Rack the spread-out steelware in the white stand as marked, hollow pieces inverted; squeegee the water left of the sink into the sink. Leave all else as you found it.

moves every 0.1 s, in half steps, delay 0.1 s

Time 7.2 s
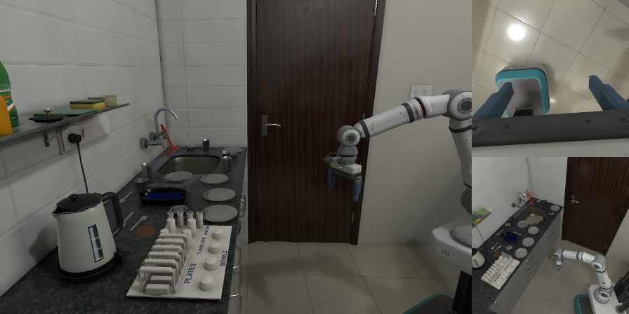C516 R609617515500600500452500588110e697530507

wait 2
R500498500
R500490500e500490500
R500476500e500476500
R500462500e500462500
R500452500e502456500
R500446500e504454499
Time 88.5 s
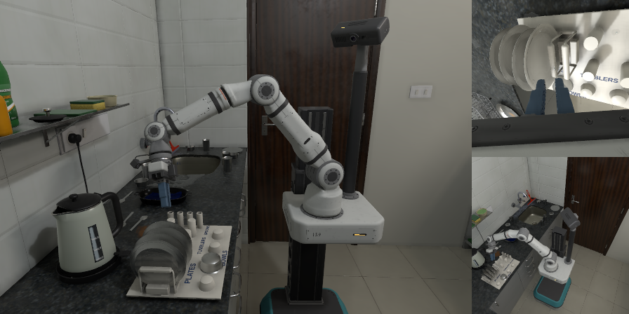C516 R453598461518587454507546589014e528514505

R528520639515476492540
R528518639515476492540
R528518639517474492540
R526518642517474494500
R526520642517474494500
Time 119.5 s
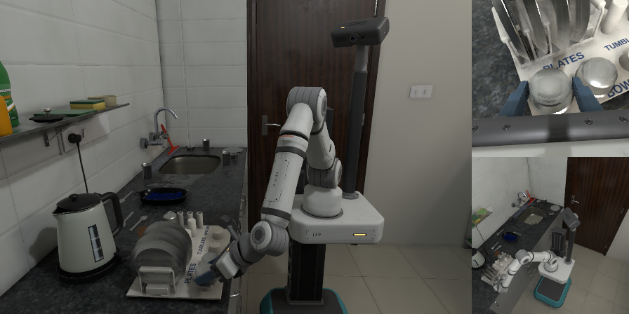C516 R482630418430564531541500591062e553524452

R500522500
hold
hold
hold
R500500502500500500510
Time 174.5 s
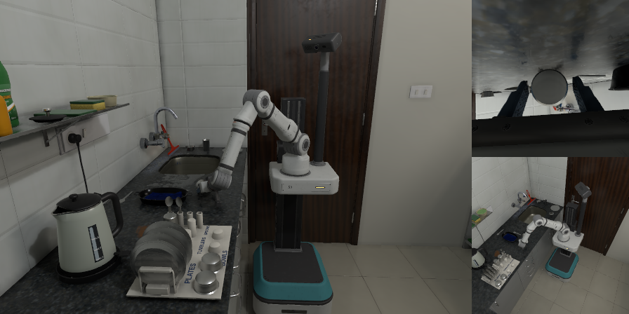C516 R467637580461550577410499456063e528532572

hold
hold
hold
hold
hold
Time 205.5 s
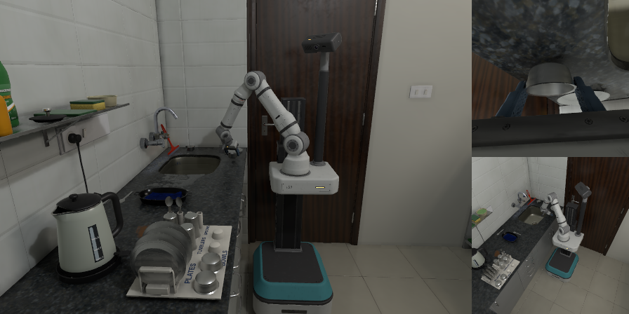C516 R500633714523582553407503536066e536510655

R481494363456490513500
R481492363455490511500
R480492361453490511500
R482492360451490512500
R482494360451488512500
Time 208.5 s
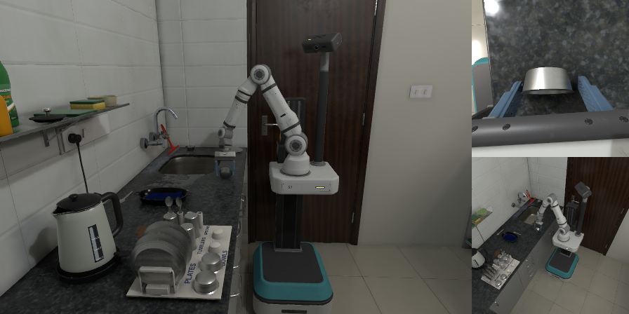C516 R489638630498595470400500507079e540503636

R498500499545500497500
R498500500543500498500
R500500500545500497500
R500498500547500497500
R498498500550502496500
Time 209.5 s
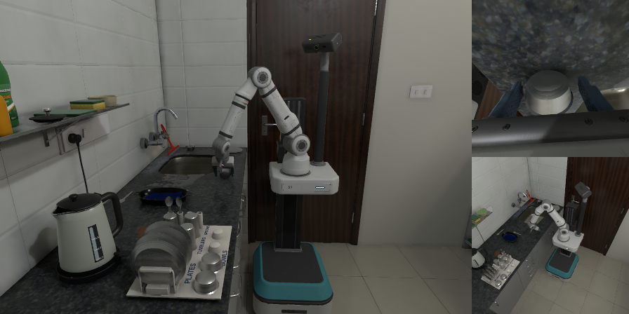C516 R489636629504580560400500506079e530511608

R500494500543500498500
R502496500531500499500
R500498500516502498479
hold
R500500500500500500500
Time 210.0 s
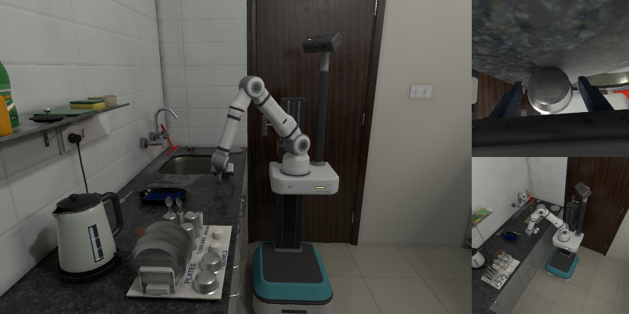C516 R489635629505559581400500507079e524518600

hold
hold
hold
hold
hold
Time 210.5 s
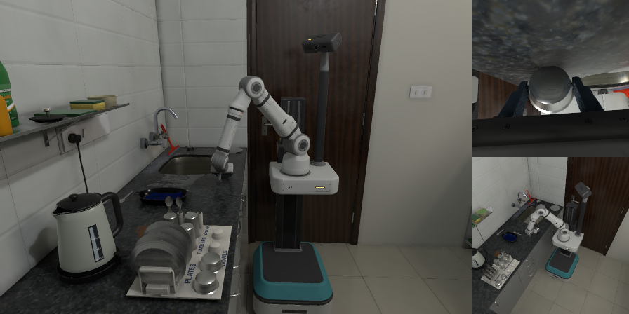C516 R489635629505559581400500507062e524518600

R500488500
R501476496499502502500
R501472479489506507500
R499474455481508513500
R499476420470514520500
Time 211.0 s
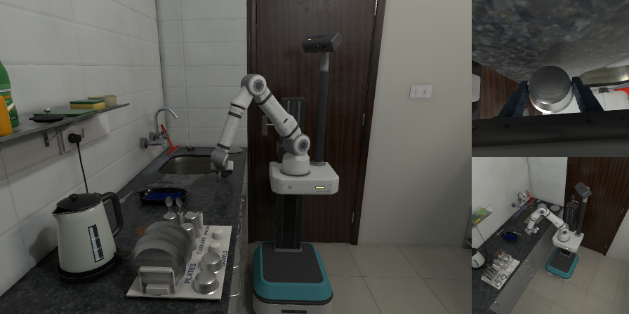C516 R489631626505563577400496509062e530513602

R498478389461518526500
R497480371459518526500
R498482365461518526500
R497486361464518523500
R497488361466516521500
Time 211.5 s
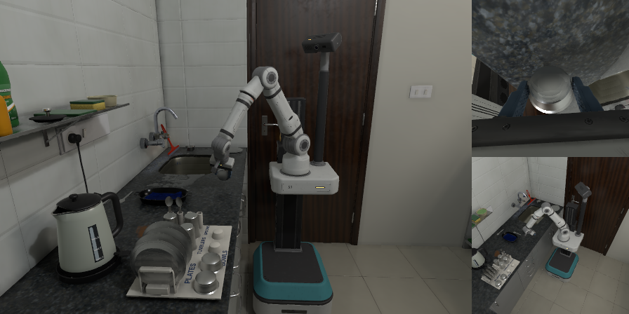C516 R488625595498585552406480528062e542507599

R499490360466514521500
R499492360468514520500
R497492361470514520500
R497494361470514520500
R497496361470514520500
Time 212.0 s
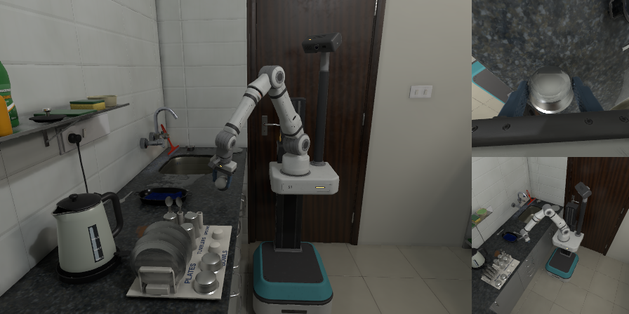C516 R488623558486595527416474547062e548508591

R497498361470514520500
R496500359470512520500
R497500361470512520500
R499500360468514520500
R497502361468514520500
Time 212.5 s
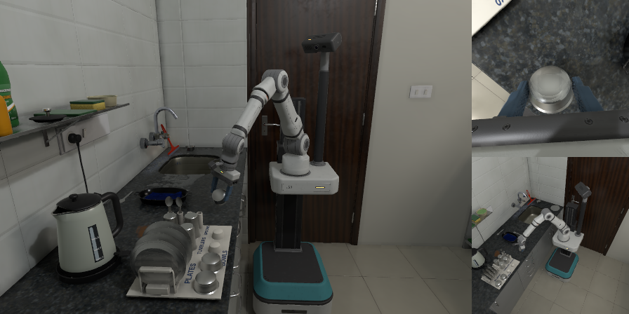C516 R488622521471595504427475564062e550513579

R497504361468514522500
R496506359466514523500
R496508359464514523500
R497510363463516526500
R497514371461516526500
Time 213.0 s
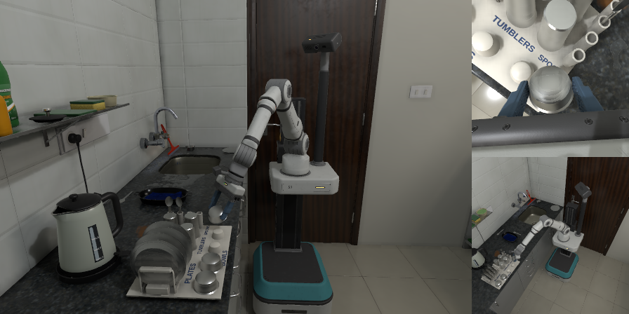C516 R487623484451585482442483579062e552525562

R499514385461516526500
R499514412466514523500
R499512436474512519500
R499510461481508513500
R499506478487504507500
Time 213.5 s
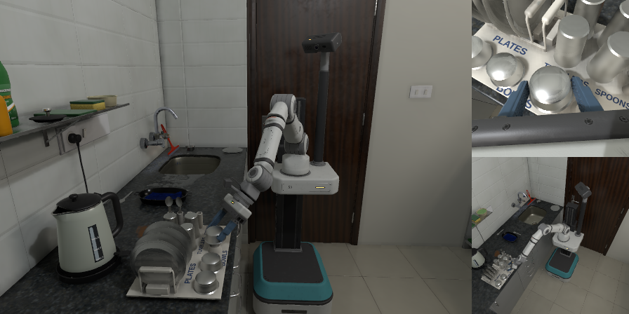C516 R486626460433567468455497589062e554537551

hold
R500500498
hold
hold
R496506501
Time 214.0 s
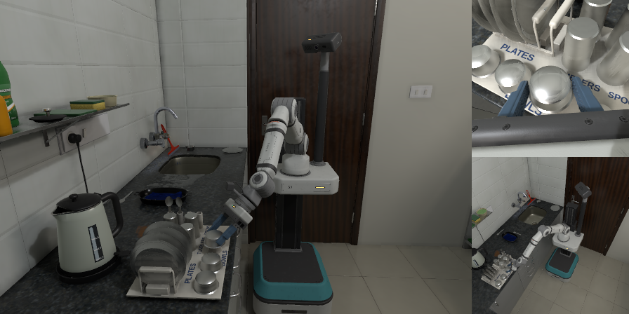C516 R486627458431564466456500590062e555538550

R494512499500500502500
R494526499
R498534500
R500532500
R500520500
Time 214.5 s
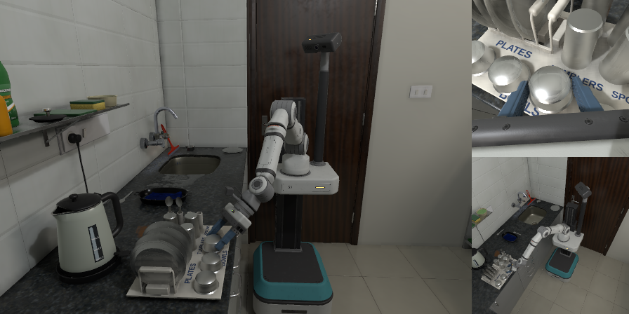C516 R485633458430563466456499590062e553542548

R500508500
hold
hold
R500504502502500500510
R500504502502500500509
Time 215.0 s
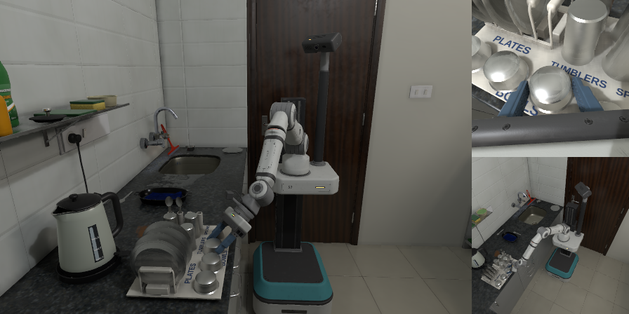C516 R485634458430563466456500590062e553543548

hold
hold
hold
hold
R505494503
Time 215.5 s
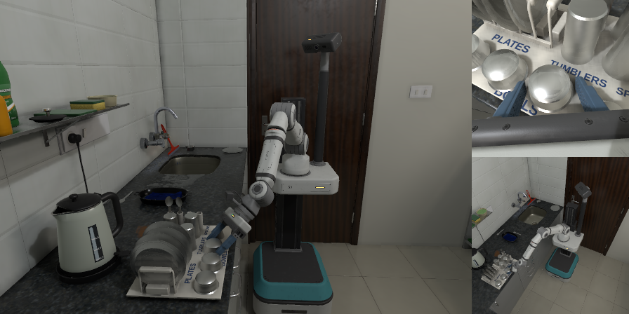C516 R485635458430564466456499590071e553543547

R514486507
R525476517
R534466529500502498500
R536464553502508493500
R533466583503512489500
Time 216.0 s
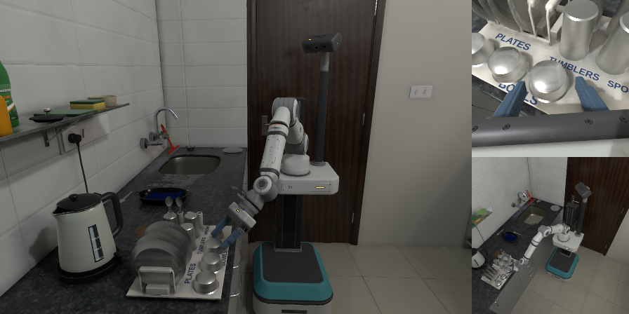C516 R491629463431564467457500590071e557533552

R526474607504514485460
R521478627506518482460
R515484636508518482460
R511488639506518484500
R507492640506518484463
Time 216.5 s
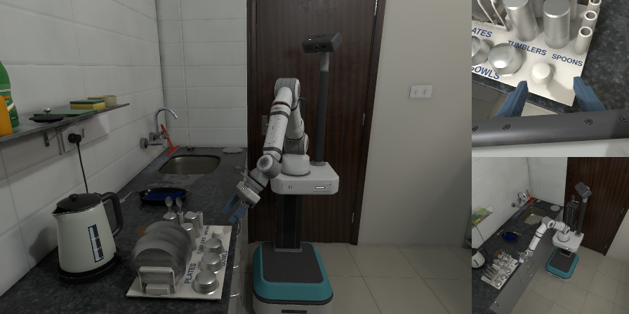C516 R497623493437575480470501595057e560515570

R506494641506516484500
R503496639507514486500
R501496640507516486500
R499498640507516486500
R499500640505514486500
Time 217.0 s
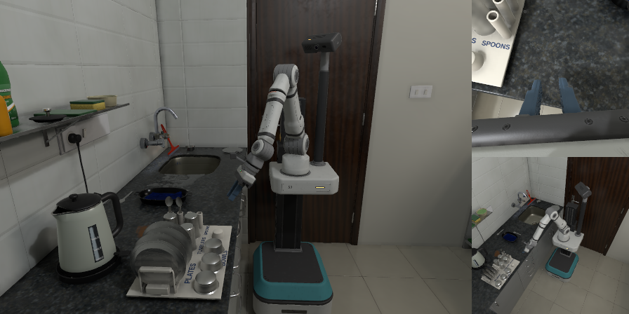C516 R498622530445583492484499599024e562503591

R499502640505514488500
R497502639505514488500
R496502637505512488500
R495502639505512488500
R495504639505514488500
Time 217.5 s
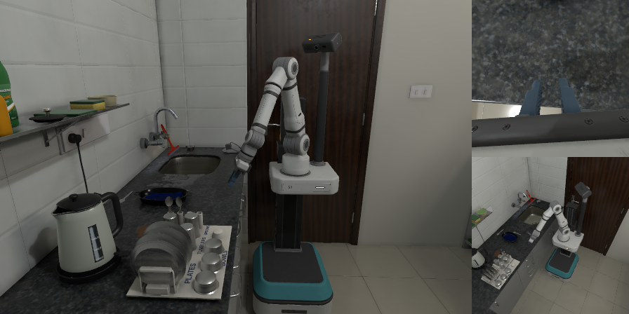C516 R497622567454589501495496600024e565496609

R494504637505514488500
R494504637505512488500
R494504637505512488500
R492504638505512488500
R492504638506512490500
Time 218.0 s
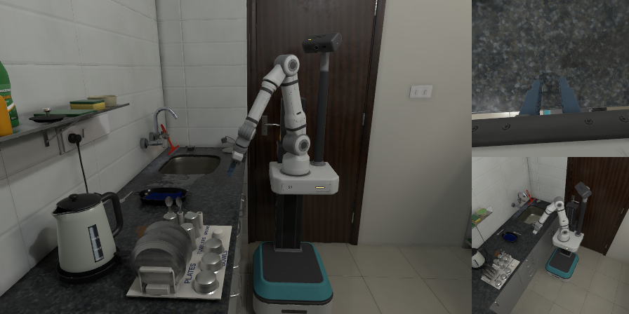C516 R496624604465593509505492600024e568494622

R493504640506512490500
R493504640505512488500
R490504638505512488500
R490502638506512490500
R493502640506512490500
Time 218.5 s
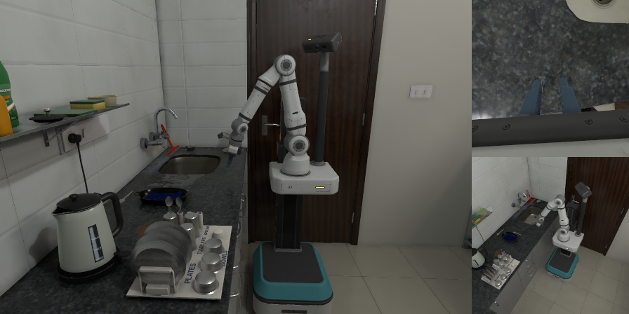C516 R494625640475596515514488598024e564495630

R493504640505512488500
R491504640505512488500
R491504640506512490500
R493504640508512490500
R493504640507512488500
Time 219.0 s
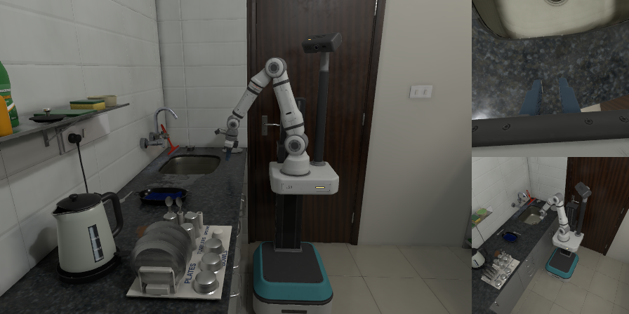C516 R493626676486597520523483596024e554498643

R493502640505512488500
R495502641505512488500
R495502641505512488500
R495502639505512488500
R495502639507512488500
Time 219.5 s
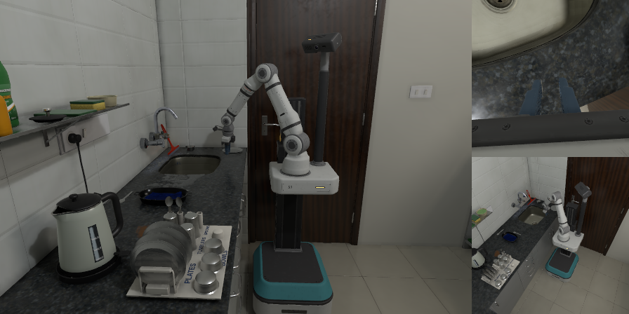C516 R491627713499597524531477592024e545507660

R497502639507512488500
R496500627506510490500
R497500608506508490500
R499498581504508493500
R498500552503506495500
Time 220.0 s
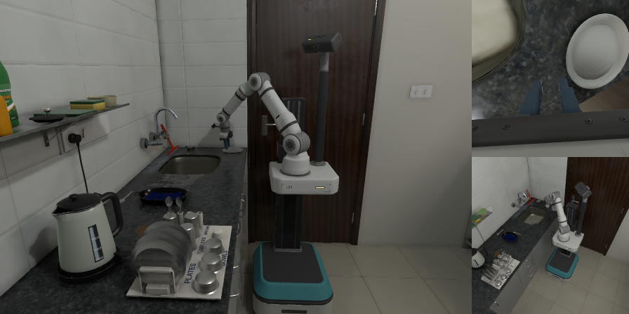C516 R491627745511595528537470588024e538518676

R498500527
hold
hold
R500498500
hold
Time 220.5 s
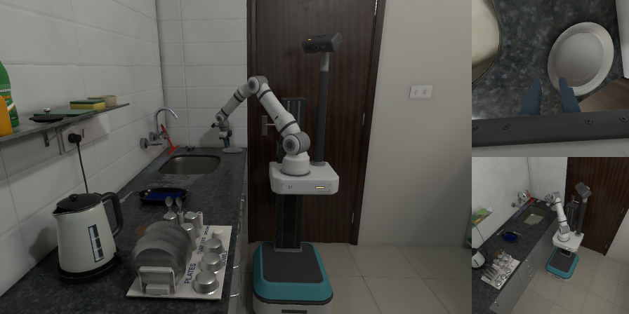C516 R491627750513595528539469587024e537520678

hold
R499520506
R499540513
R502554518
R506552517
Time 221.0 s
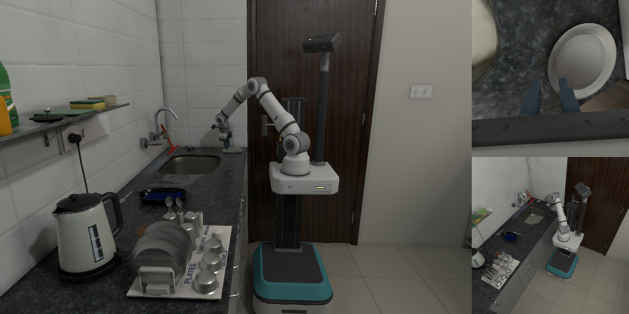C516 R490633752513595528539469587024e535523681

R505540511
R501526506
R501516504
R503510503
R502510501
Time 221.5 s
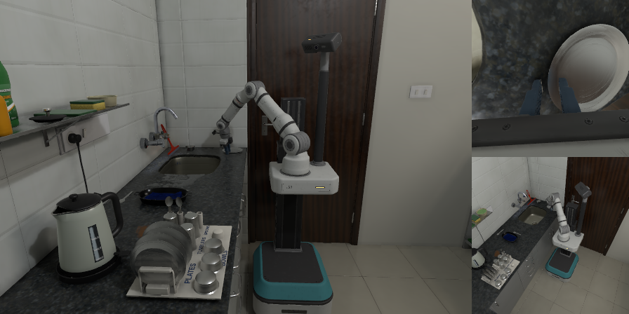C516 R491640754512595529539469587024e534527684

R502510501500500500496
hold
hold
R503508503501500498496
hold
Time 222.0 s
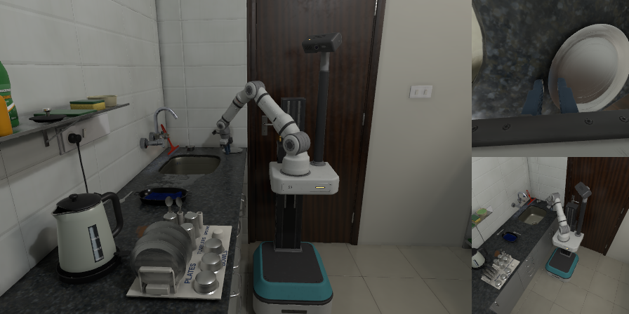C516 R491640754512595528539469587017e534527684

R503508503500500500496
hold
R500506502502500500497
hold
R500506500500500498497
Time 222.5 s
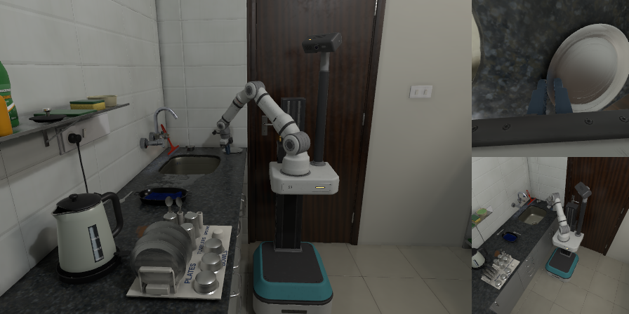C516 R492641754512595529539469587011e534527684

hold
hold
hold
hold
R500496500498500500497
